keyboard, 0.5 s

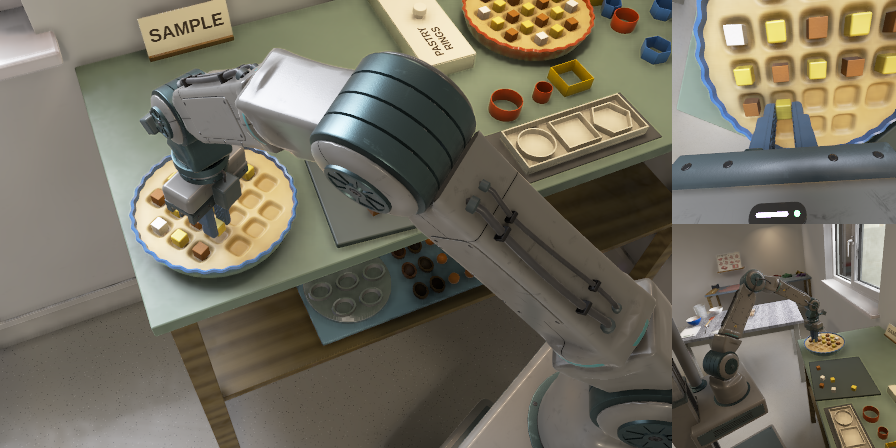R -164 772 559, 0 100 0, 56 0 83, 17. Camera 829, 0 81 58, 100 -1 0

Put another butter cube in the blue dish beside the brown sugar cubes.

> a1 f10 z10
